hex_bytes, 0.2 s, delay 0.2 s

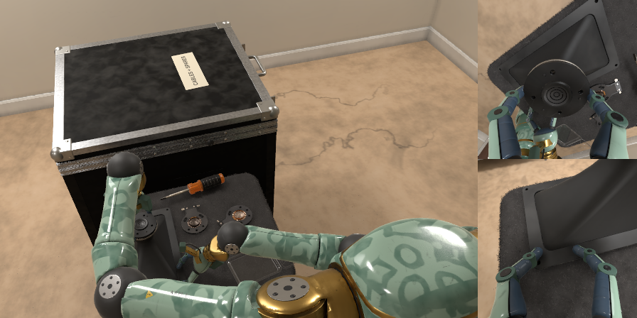R -155 864 530, -71 70 -5, -7 0 100, 33, tips 0 -22 96, 0 22 97. L -235 774 599, 0 100 -1, 33 1 94, 63, tips 0 36 97, 0 -37 97. Camera 1617, -2 70 72, 100 3 0

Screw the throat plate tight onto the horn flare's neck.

8017F88008008008008A68008008008008008008047FC8038027F9CEE6B8800800800800800800
